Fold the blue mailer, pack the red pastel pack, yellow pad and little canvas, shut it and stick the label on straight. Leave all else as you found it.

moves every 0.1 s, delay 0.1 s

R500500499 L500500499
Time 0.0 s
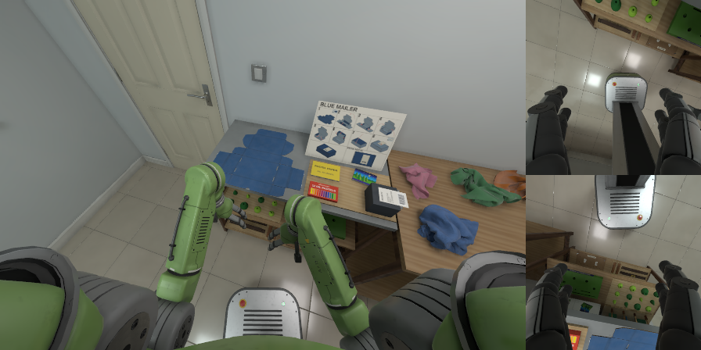C552 R527664300500600500400500499126t518426647i518574647m482574647r482426647e557623233 L466650314500600500600500501126t518574647i518426647m482426647r482574647e453614243

B500503498
B500511492
R499499500 B501523484
B502534477
B502544471
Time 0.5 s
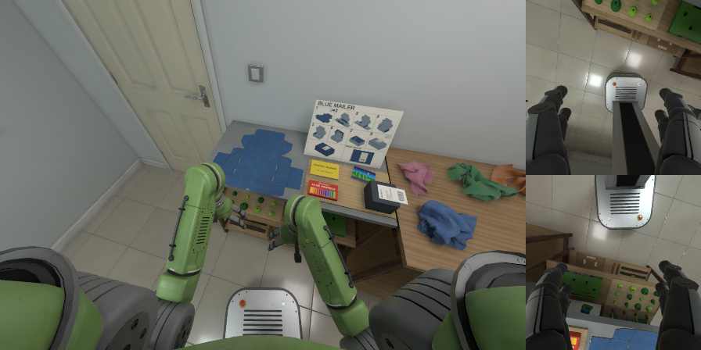C552 R525664300499600500400499500126t518426647i518574647m482574647r482426647e556623233 L465650314499600500600501501126t518574647i518426647m482426647r482574647e452614243

B502552465
B503557461
B504560459
B504561458
B504559459
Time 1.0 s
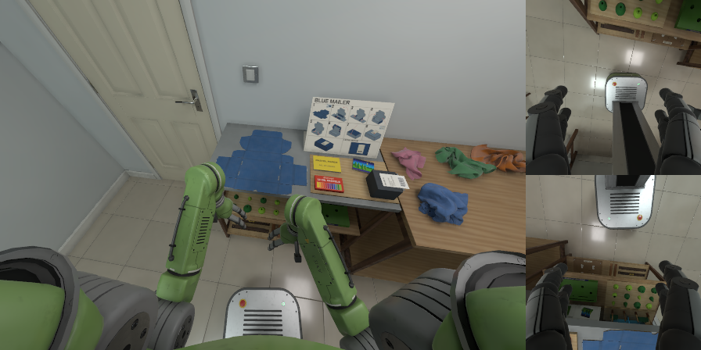C552 R527663300500600500400500499126t518426647i518574647m482574647r482426647e561623234 L466650314500600500600500501126t518574647i518426647m482426647r482574647e456614243

B503555462
B503550466
B502542471
B501532478
L504499500 B500521485
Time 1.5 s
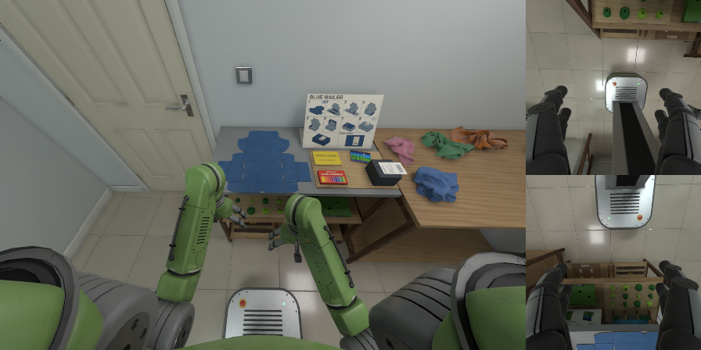C552 R528663300500600500400500500126t518426647i518574647m482574647r482426647e561623233 L467650314500600500600500501126t518574647i518426647m482426647r482574647e457614243

B500510493
hold
hold
hold
hold
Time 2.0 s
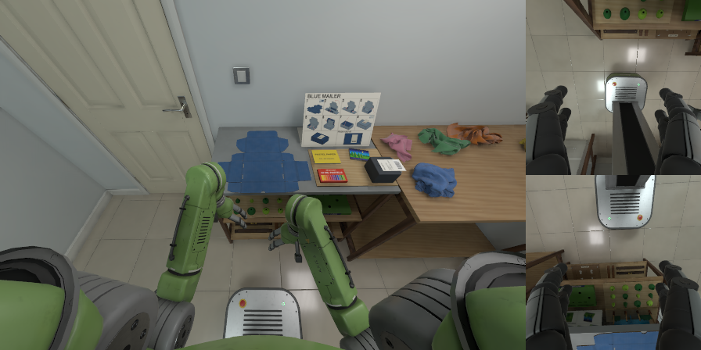C552 R527664300500600500400500500126t518426647i518574647m482574647r482426647e557623233 L467650314500600500600500501126t518574647i518426647m482426647r482574647e453614243

hold
R503502522508495497500t500504500i500496500m500496500r500504500 L489503517506497505500t500495500i500505500m500505500r500495500
R510504545515490493500t500510500i500490500m500490500r500510500 L481505534512494510500t500490500i500510500m500510500r500490500
R514503558519489491500t500512500i500489500m500489500r500511500e495509511 L477503545516493511500t500488500i500512500m500512500r500488500e503520518
R515499561521489490500t500510500i500489500m500489500r500511500 L475500550518493512500t500490500i500511500m500511500r500489500
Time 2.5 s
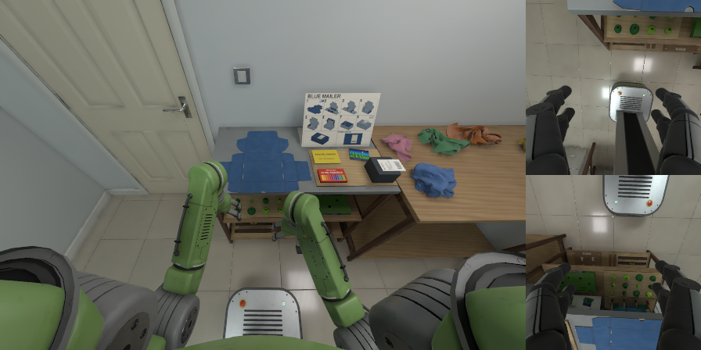C552 R530665313506599514401507491116t518434647i518566647m482566647r482434647e556627236 L461651324490599510599509507116t518566647i518434647m482434647r482566647e454619247

R515493562523489489500t500507500i500489500m500489500r500511500 L475495552521494512500t500493500i500511500m500511500r500489500
R515487563524489488500t500505500i500489500m500489500r500511500 L474489553524494512500t500495500i500511500m500511500r500489500
R514481563525489487500t500505500i500489500m500489500r500511500 L474482554526495512500t500495500i500511500m500511500r500489500
R513475562525489485500t500506500i500489500m500489500r500511500 L475476555527495512500t500494500i500511500m500511500r500489500
R512469560526490484500t500507500i500489500m500489500r500511500 L477470555528496511500t500493500i500511500m500511500r500489500
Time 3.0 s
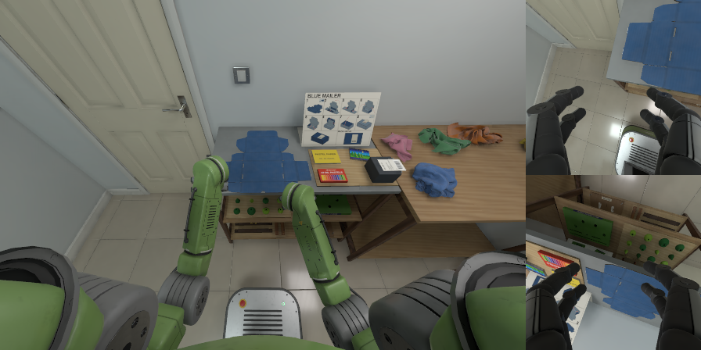C552 R537658347518583554408533479088t518445647i518549647m482549647r482451647e552631245 L446646353467584544594524524087t518555647i518451647m482451647r482549647e455628257

R512464558526491484500t500508500i500489500m500489500r500511500e495512516 L480465554529497511500t500492500i500505500m500505500r500495500e501506507
R515458552525494482500t500509500i500489500m500489500r500511500 L483458550531498511500t500491500i500504500m500504500r500496500
R520453545525497479500t500509500i500490500m500490500r500510500 L484451546532498511500t500495500i500501500m500501500r500499500
R524448537525501477500t500509500i500495500m500495500r500505500 L481444539532496512500t500497500i500512499m500512499r500488499
R527445529524505476500t500510500i500496500m500496500r500504500 L479441530532493514500i500501500m500501500r500499500
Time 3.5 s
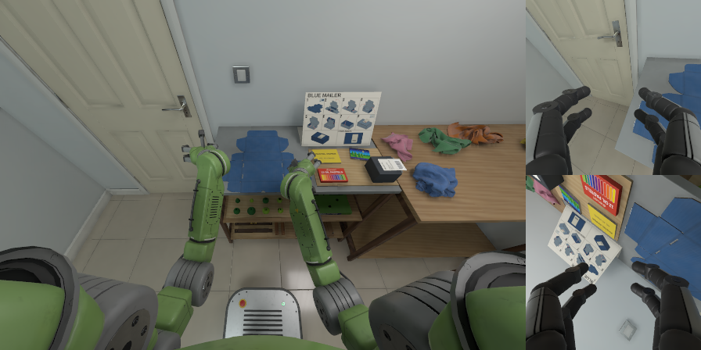C552 R546636377532543585427568492059t518459647i518533647m482533647r482467647e549635254 L434623381450543575587525544068t518544647i518459647m482459647r482541647e456630265

R527444520523507477500t500502500i500494499m500494499r500506499 L479441519531492514500t500496499i500504499m500504499r500496499
R525444513522509477500t500509498i500483496m500483496r500517496 L482441511530492514500t500497500i500495500m500495500r500505500
R518444507521509478500t500504500i500501500m500501500r500499500 L487442505528493514500t500498500i500497500m500497500r500503500
R511444504520507479500i500505501m500505501r500495501 L493443502527495514500
R505446502519505479500 L501446501526498514500
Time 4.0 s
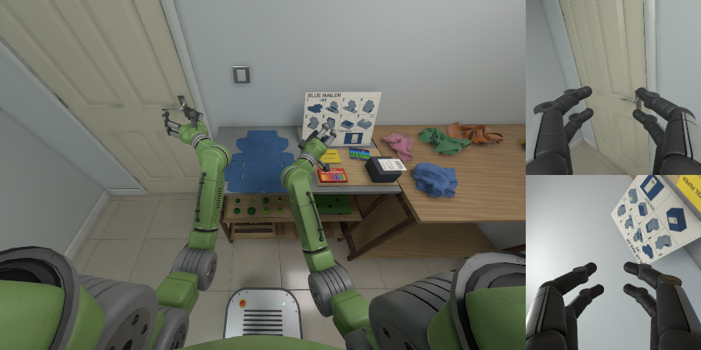C552 R558605386551492586461587531040t518469646i518525646m482525646r482475646e547636261 L424591389435488575573516566063t518540647i518461646m482461646r482539646e457632272

R499448500519504479500 L508450500524501513500m500499500
R492451499518502480500 L515454500522504513500
R487455498517501480500 L519456500521506514500
R483459497515500480500 L523461499519508514500
R479462496514499480500 L526464499517509514500
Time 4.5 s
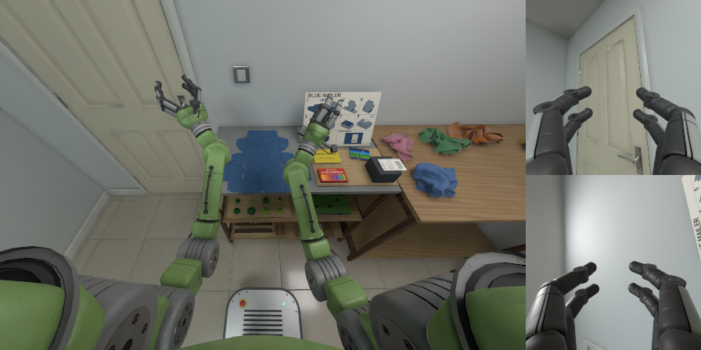C552 R555578386544448574494580559046t518469647i518530647m482530647r482470647e546637269 L431565390447445564574506567063t518540647i518461647m482460646r482539647e457633280

R476466496513498481500 L530468499516511514500
R473471498512497481500 L533472500514512515500
R470476500510496480500 L535478503511513515500
R466481504507495480500 L536483507507514514500
R462491515501494478500 L537492515501516513500
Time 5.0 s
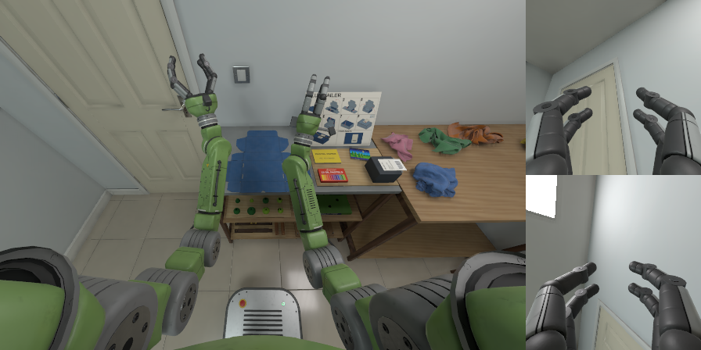C552 R540562385518423561516564575046t518469647i518530647m482530647r482469647e545637275 L449550391476421556585512552063t518540647i518461647m482460646r482539647e457633286

R461502527494494476500 L535501524495516512500
R470518540485496478500 L528514537486515509500
R481531549478499482500 L521527548478513505500
R492540550473502485500 L511538551473509501500
R499543546472505488500 L503544548470505499500
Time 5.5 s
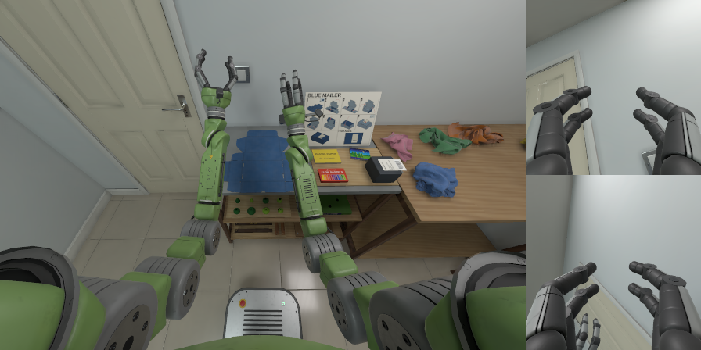C552 R524567402488434574534568566046t518469647i518531647m482531647r482469647e545634284 L463555408502430571591530527063t518540647i518461647m482460646r482539647e457630292

R503540534476505490500 L500541536473503498500
R502534523480503492500 L499535525478502498500
R503531519481502493500 L498532520480501498500
R505537520479502491500e501488510 L498538521477500497500
R508545522475503488500e502484513 L497548523472500496500e500490505
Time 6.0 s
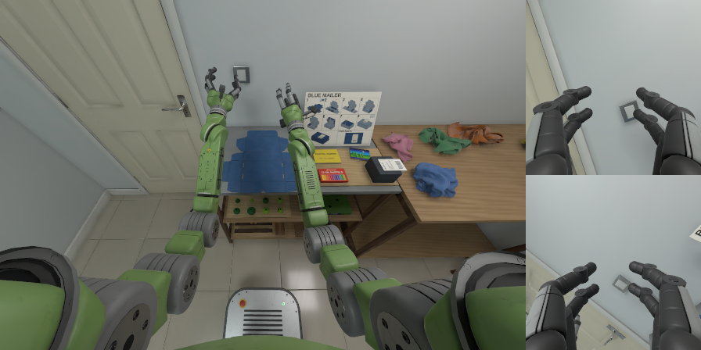C552 R525591422485475596552580529046t518469647i518531647m482531647r482469647e545631289 L463579429505471595594534505063t518540647i518461647m482460646r482539647e456626296

R511549522473502485500e501490509 L496554521469500495500e499485514
R514549520472501483500e503482521 L495555517468500494500e499491510
R515542518473498480500e502485514 L495550512468500492500e497478520
R517536515473495478500e506470530 L496546508468500491500e498483512
R518529511474491477500 L498540501468500490500
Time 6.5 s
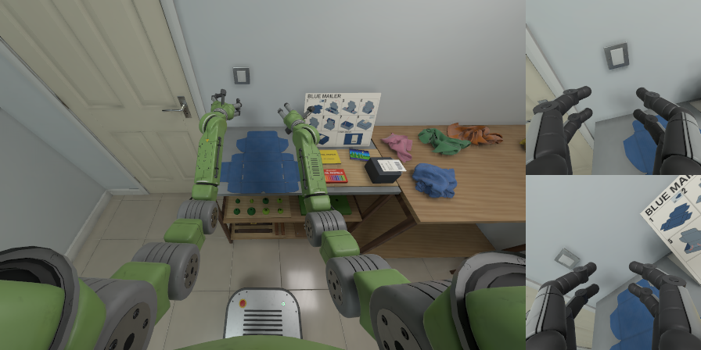C552 R531619433486526596576564493046t518469647i518531647m482531647r482469647e546624297 L460610438505525597598520490063t518540647i518461647m482460646r482539647e455620303

R517525504474488478500e505478519 L500536495468500490500e496463523
R517520496475484480500 L501529488468500490500
R516513490475481482500 L502525481468499490500
R515506483476479484500 L502517475469499490500
R514500478477477487500 L503511471470499490500
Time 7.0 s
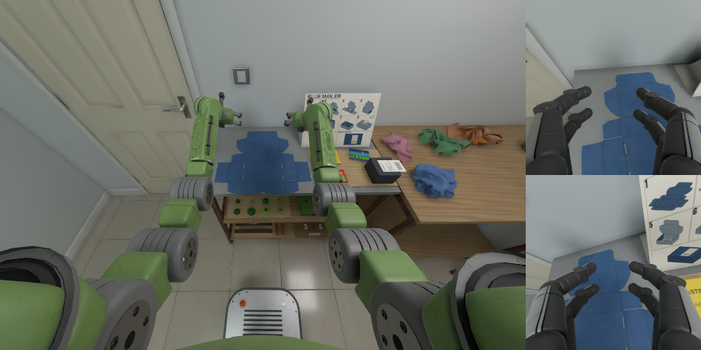C552 R540632433482570569596527498046t518469647i518531647m482531647r482469647e551609312 L461630433514571569599493487063t518540647i518461647m482460646r482539647e453605313

R509497482484482492500 L502504477479500493500
R504497491 L501500489490500497500
hold
R500498498499500500500
L499500498
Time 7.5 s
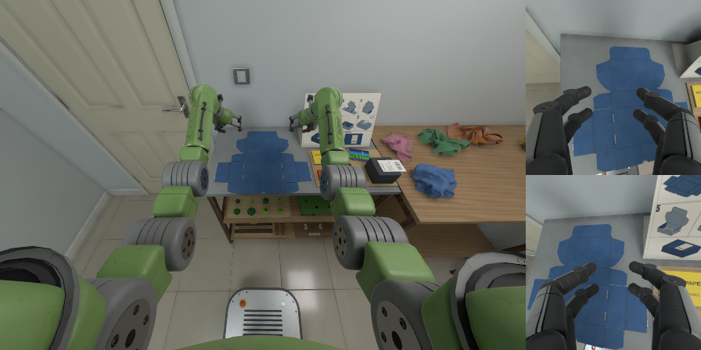C552 R543632427478583552597518513046t518469647i518531647m482531647r482469647e554598319 L462632425520585549598481491063t518540647i518461647m482460646r482539647e451594318

hold
R500502498 L500501498
R500507498e500504502 L500506498e500504502
R500513498e500512502 L500513498e500512502
R499519498e500518502 L500520498e500518502
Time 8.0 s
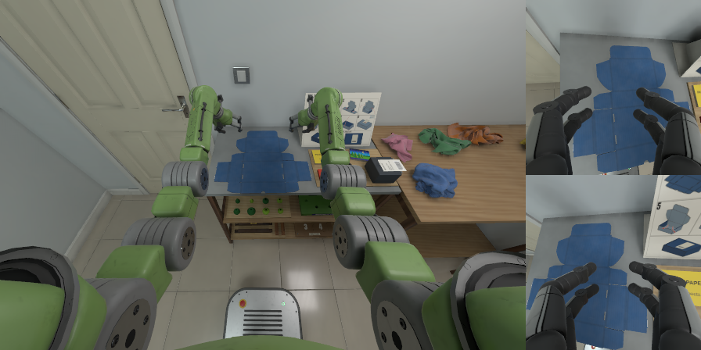C552 R543633427478583551597518513046t518469647i518531647m482531647r482469647e555596319 L462633426520585549598482491063t518540647i518461647m482460646r482539647e451593318

R499523499e499519501 L500523499e500520502
R500525499e500520501 L500525498e500520502
R500524498e500520501 L500523498e500520502
R500521498e500519501 L500520498e500519502
R500519497e500519502 L500519498e500518502
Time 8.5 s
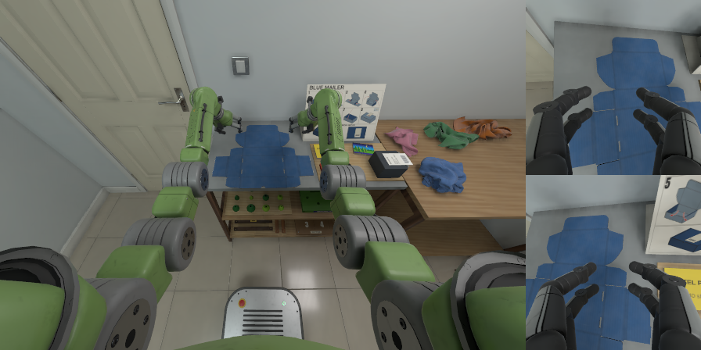C552 R543634427478583551597518513046t518469647i518531647m482531647r482469647e555598319 L462634425520585549598481491063t518540647i518461647m482460646r482539647e451595318

R500519498e500519502 L500520498e500518502
R500521498e500519502 L500522498e500520502
R500522499e500519501 L500522498e500520502
R500520498e500518502 L500520498e500519502
R500519498e500517501 L500519498e500518502
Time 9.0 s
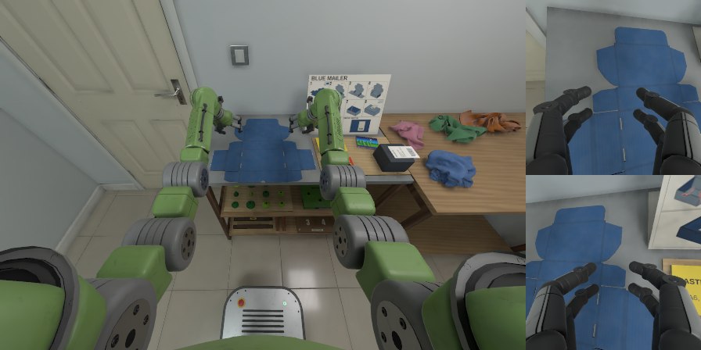C552 R543634427478583551597518513046t518469647i518531647m482531647r482469647e555596319 L462634426520585549598482491063t518540647i518461647m482460646r482539647e451593318

R500518498e500517502 L500518498e500517502
R500519498e500518502 L500519498e500517502
R500517498e500517502 L500518498e500517503
R500513498e500515502 L500513498e500515503
R500506498e500508502 L500505499e500508503
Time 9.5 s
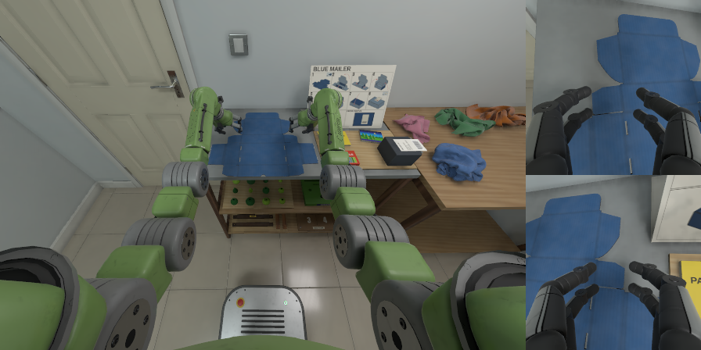C552 R543634427478583551597518513046t518469647i518531647m482531647r482469647e555597319 L462634425520585549598482491063t518540647i518461647m482460646r482539647e451593318

hold
hold
R500500498
hold
L500500498
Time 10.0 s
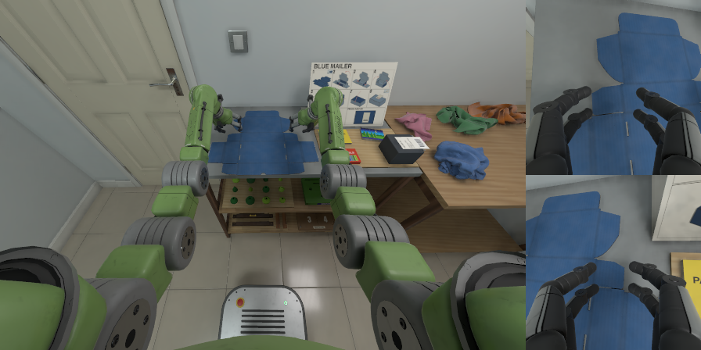C552 R543632427478583551597518513046t518469647i518531647m482531647r482469647e555597319 L462632426520585549598482491063t518540647i518461647m482460646r482539647e451594318

R498507500499500500500 L498507499499500500500
R497518503498500500500 L496518500497500501500
R497523503498500500500 L495523501
R498520501 L497520500499500500500
R499516499 L498516499499499500500
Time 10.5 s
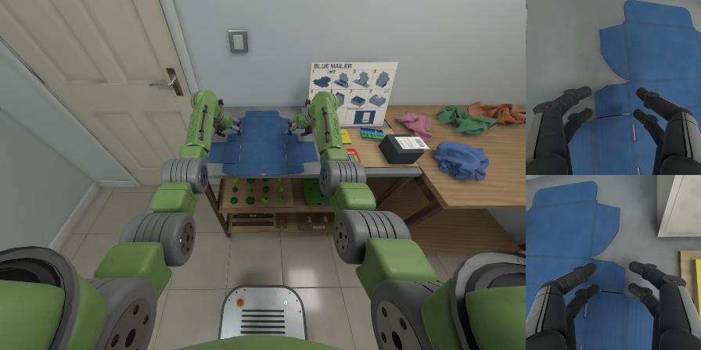C552 R542640429478584549597518513046t518469647i518531647m482531647r482469647e554595320 L461640426520586547598482492063t518540647i518461647m482460646r482539647e451593319

R499512498500500499500 L499512498
R498508490 L501508490
R496505479499500500500 L502506478
R495505469497500501500 L502506468498500500500
R494505463496500501500m500502501 L500505463497500499500
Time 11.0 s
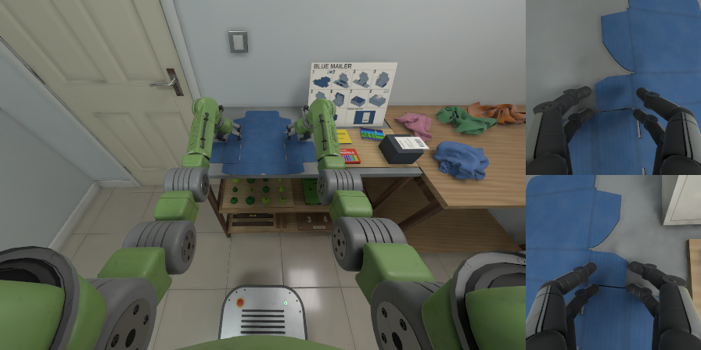C552 R541644424478585549598517513046t518469647i518531647m482529646r482469647e553601318 L460643422519586547598483493063t518540647i518461647m482461646r482539647e451599317

R493505460495500500500m500502501 L499505461496500499500m500498501
R493505458495500500500 L499505459496500499500
R494505460495500501500m500502501 L498505460496500499500
R495505464495500501500 L497506463496500499500m500499501
R496505470495500501500 L498506470
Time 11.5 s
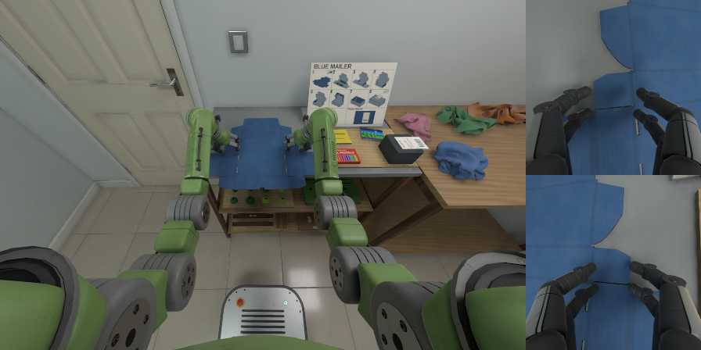C552 R538644404479588544598518511046t518469647i518531647m482531646r482469647e552615306 L460643402518588543598483494063t518540647i518461647m482460646r482539647e451612303

R496506477496500501500 L498506477497501499500
R500506487497500501500 L497506487
R505505497 L494506497m500499501
R506505501m500502501 L493506501
Rm500505501 Lm500495502
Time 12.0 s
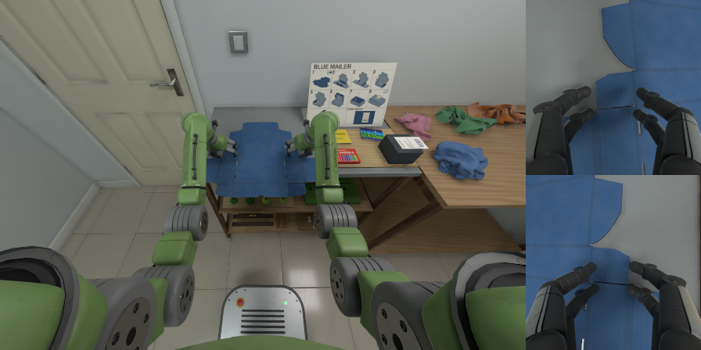C552 R538644397479589540598518511046t518469647i518531647m482528646r482469647e552618301 L458644395519589541598483493063t518540647i518461647m482463646r482539647e450616297

Rm500508502 Lm500492502
R501504500m500509502 L500504499499500499500m500490502
Rm500510502 Lm500488502
Rt500502500i500499500m500507502r500501500 Lm500487501
R498495500499500500500t500506500i500495500m500498502r500505500 L503492498500501500500m500486501
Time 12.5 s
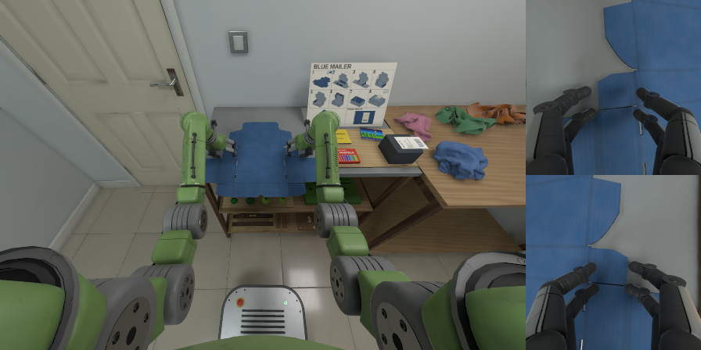C552 R539644398479589540598519511046t518469647i518531647m482526646r482469647e552618302 L457644395519589540598482494063t518540647i518461647m482466646r482539647e450615298

R493481500498500500500m500497501 L509473497501502501500m500485501e504493506
R483478496495500500500t500506500i500495500m500495500r500505500 L511468492503506503500m500495500
R473488488491500500500t500506500i500495500m500494500r500505500 L509480482504512506500m500504499
R467498483489500500500t500506500i500495500m500494500r500505500e485488508 L506492475505515508500m500507499
R465501481488500500500t500506500i500495500m500494500r500505500e484490508 L504496475505516508500
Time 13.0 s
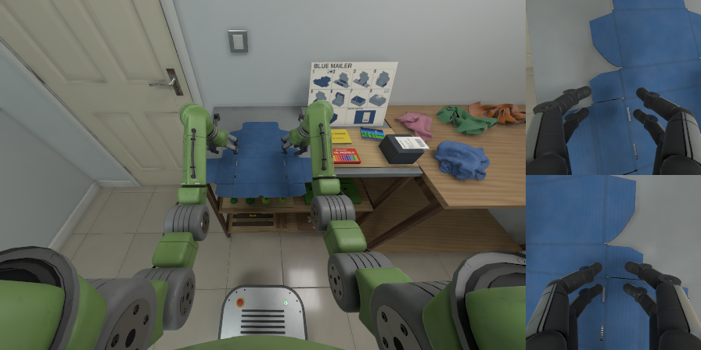C552 R530639394479593531598519509030t518478647i518524647m482522647r482476647e549612304 L461634390518589542598489481063t518540647i518461647m482456647r482539647e451614296

R465502482487500500500t500506500i500495500m500494500r500505500 L503498476505516509500
R465503483487500500500t500506500i500495500m500494500r500505500 L504498477505517509500
R468503484488500500500t500506500i500495500m500494500r500505500 L505499476505516509500
R470502485489500500500t500506500i500495500m500494500r500505500e486480505 L505498476505516509500e502507490
R475503486491499500500t500506500i500495500m500494500r500505500 L505497476504516509500
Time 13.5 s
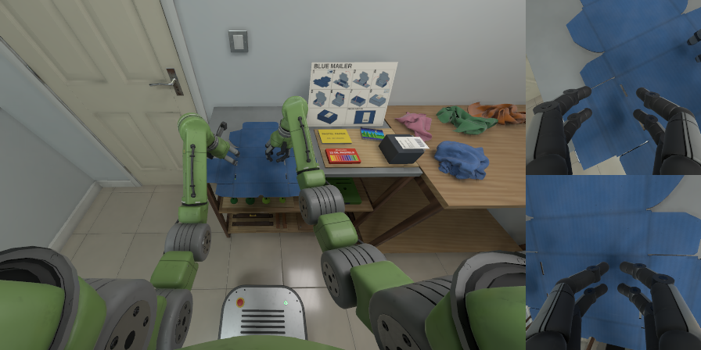C552 R514640385480597511598520504014t518487647i518517647m482514647r482483647e540606307 L463633379517588545589506456063t518540647i518461647m482459647r482539647e453621286

R480506489493499501500t500506500i500494500m500494500r500506500 L504497476505516509500
R488510492495500501500t500505500i500494500m500494500r500506500 L504498476505516509500
R495512496i500494500r500506500 L505498476505516509500
R499511498i500494500r500506500 L505498476505516508500
R500506499t500504498i500495498m500494497r500505498 L505498476505516508500
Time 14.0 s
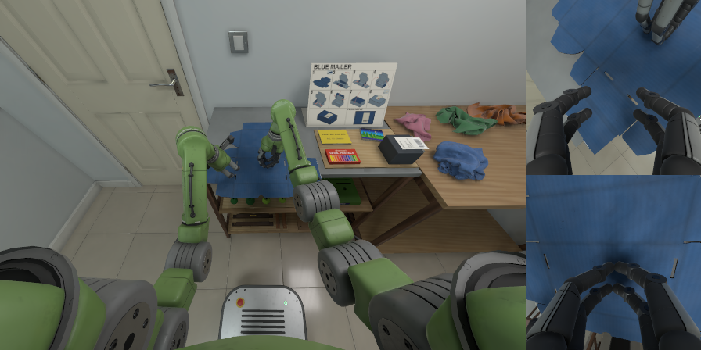C552 R505646380479598499598521502000t518495647i518509647m482506647r482491647e536602308 L466632365516585550568527432063t518540647i518461647m482459647r482539647e454627276

R501503499t500510495i500488494m500487493r500512494 L504498476504516509500
R501507499t500504498i500496498m500495498r500504498 L504498476504516509500
R500511499t500504498i500495498m500494498r500505498 L504498477505516509500
R500514499t500504498i500496499m500495498 L504499477505516509500
R500515499t500504498i500497499 L504499478505515508500
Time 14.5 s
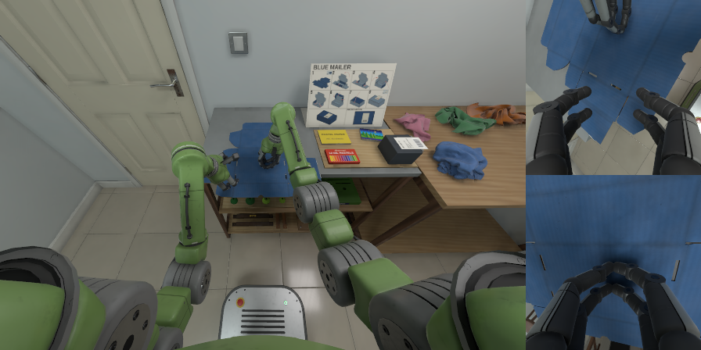C552 R505647382479598501598521503000t518495647i518506645m482503646r482491647e536604309 L468631354517583553539544419063t518540647i518461647m482459647r482539647e454631266

Rm500497499r500506497 L504499479504515508500
Rt500504498e500496497 L510509480503513507500e500503491
Ri500498500r500506498 L520524481502508505500
Rt500513493i500485493m500485492r500519491 L527536484501504502500
Rt500522487i500474484m500473483r500531482 L530541488
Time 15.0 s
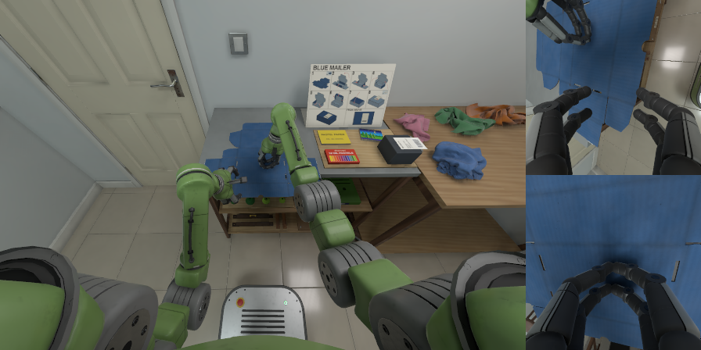C552 R505648382479598501598521503000t518494647i518506645m482503645r482491646e536602309 L475637342518582555515553416063t518540647i518461647m482459647r482539647e455637255

Rt500525485i500469480m500469479r500535478 L526535504
Ri500470481 L519525525
R500513499 L511514529
Ri500469481m500470480 L504505516
hold
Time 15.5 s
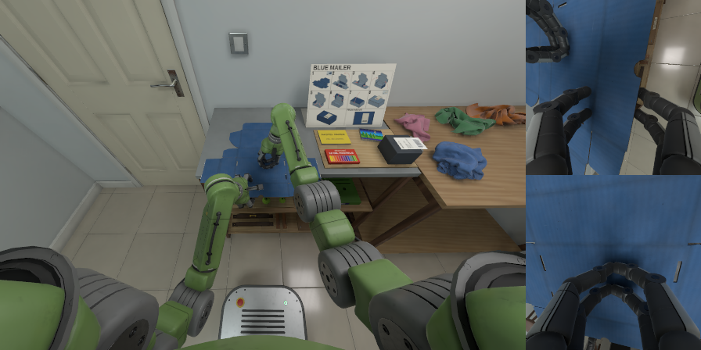C552 R505648382478598501598522503000t518496646i518505644m482501644r482492645e536602309 L485651348518582554514552416063t518540647i518461647m482459647r482539647e456642253

hold
hold
hold
L500500502
L500501503
hold
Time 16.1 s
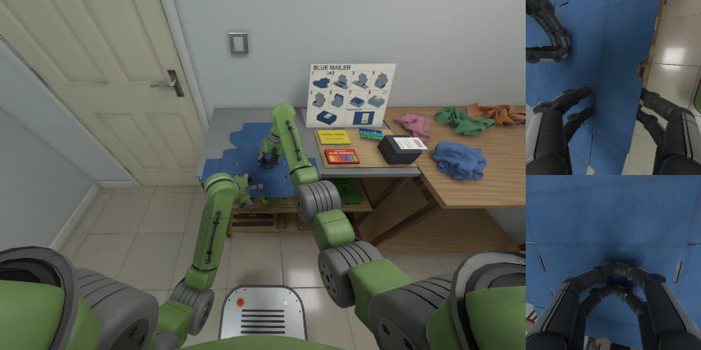C552 R505648382478598501598522503000t518496646i518505644m482501644r482492645e536602309 L485651349519582554515552416063t518540647i518461647m482459647r482539647e456642253

hold
L500499501
L499496505
L499492508
L499488505
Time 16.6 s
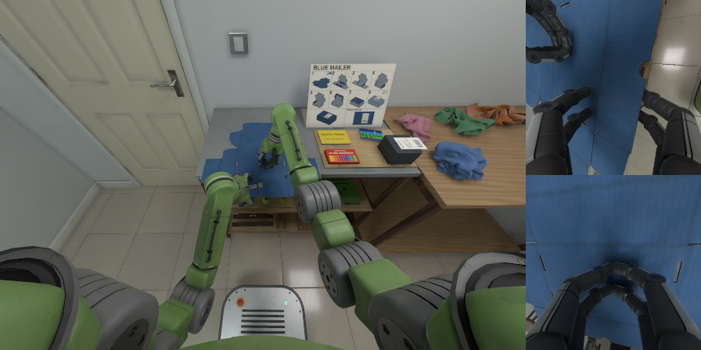C552 R505648382478598501598522503000t518496646i518505644m482501644r482492645e536602309 L485650350518582554515552416064t518540647i518461647m482459647r482539647e456641254

L500485501
L500483501t500496500
L500482502t500495500
L500480504t500494499
L500479507t500493499
